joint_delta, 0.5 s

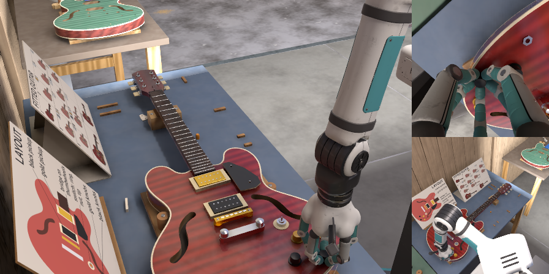R joints -16 44 121 0 14 103, 458 111 82, 0 0 -100, 5 -100 0, 17, tips 0 -16 146, 15 -4 146, 9 14 147, -10 14 147, -16 -5 146. Torso joints 884. Base. Camera 886 627 802, -28 -78 -56, -93 36 -3

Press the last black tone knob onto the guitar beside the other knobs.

R578451535517516394515t500489500i510496500m506507499r495507499l490496500 B500500500
